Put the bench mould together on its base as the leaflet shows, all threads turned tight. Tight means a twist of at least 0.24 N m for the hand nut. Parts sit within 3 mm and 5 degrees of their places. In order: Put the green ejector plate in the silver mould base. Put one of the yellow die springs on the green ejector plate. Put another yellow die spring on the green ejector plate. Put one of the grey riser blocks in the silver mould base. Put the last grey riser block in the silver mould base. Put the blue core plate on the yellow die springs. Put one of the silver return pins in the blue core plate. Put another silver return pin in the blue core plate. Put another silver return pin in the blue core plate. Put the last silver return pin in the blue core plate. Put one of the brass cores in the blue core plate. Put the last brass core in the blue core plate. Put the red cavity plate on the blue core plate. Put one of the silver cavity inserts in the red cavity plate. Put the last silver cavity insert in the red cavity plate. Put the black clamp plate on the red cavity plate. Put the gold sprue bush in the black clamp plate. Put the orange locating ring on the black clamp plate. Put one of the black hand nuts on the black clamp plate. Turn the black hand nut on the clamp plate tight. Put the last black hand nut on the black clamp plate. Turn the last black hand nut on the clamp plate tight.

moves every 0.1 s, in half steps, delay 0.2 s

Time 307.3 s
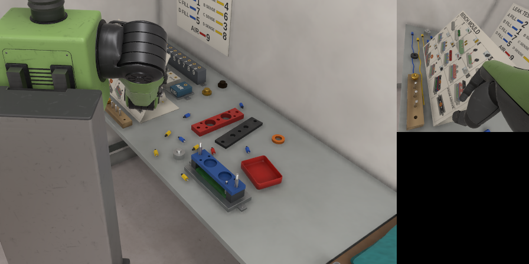C537 R448718622485599507503493600010t515528625i515565626m507543574r490540566e462664522

hold
B501500501
B506500511
B514500527
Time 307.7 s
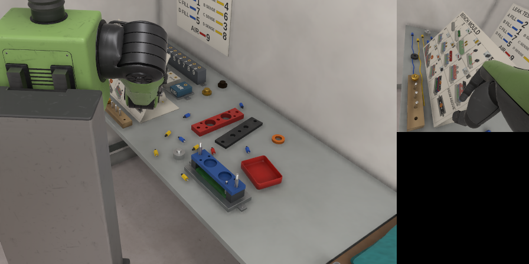C537 R447718622484599507503493600010t515528625i515565626m507543574r490540566e462665522

R496504505 B521501537
B523500535
B518500521
R505498498 B507500505
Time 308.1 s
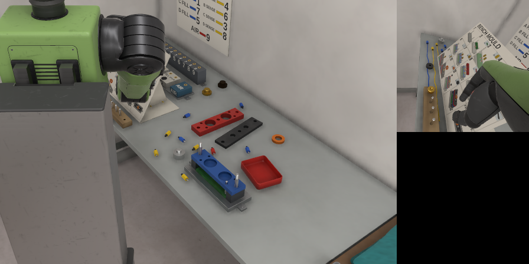C537 R425718631484598505491493599010t515528625i515565626m507543574r490540566e452665533

hold
hold
hold
hold
